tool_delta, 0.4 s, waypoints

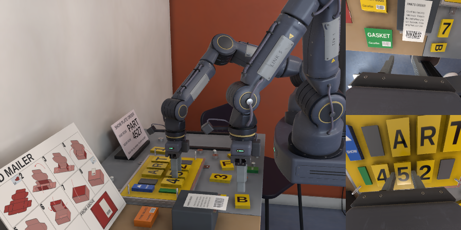R -8 577 1274, 0 100 0, 24 0 97, 45. L 160 457 928, 0 100 0, 24 0 97, 51. Base. Camera 1413, -1 28 96, 100 4 0

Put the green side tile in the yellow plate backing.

R457521458500500500495 L500500500 B500500500
